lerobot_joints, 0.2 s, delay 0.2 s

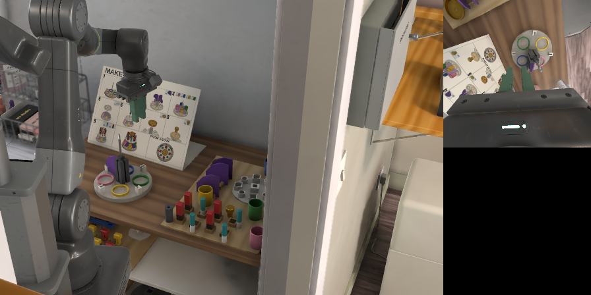R joints 3 27 87 0 66 121, 518 -89 224, 1 0 -100, -82 57 -1, 16. Torso joints 381. Base. Camera -1002 -455 1126, 84 7 -55, 9 -100 1
{"j1.pos": 3.1, "j2.pos": 26.9, "j3.pos": 86.8, "j4.pos": 0.1, "j5.pos": 65.8, "j6.pos": 121.4, "grip.pos": 15, "t1.pos": 381.0, "forward.pos": 0.0, "left.pos": 0.0, "turn_left.pos": 0.0}

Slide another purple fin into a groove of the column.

{"j1.pos": 14.5, "j2.pos": 31.6, "j3.pos": 83.0, "j4.pos": -0.2, "j5.pos": 65.2, "j6.pos": 103.0, "grip.pos": 15, "t1.pos": 381.0, "forward.pos": -0.1, "left.pos": 0.1, "turn_left.pos": 0.0}
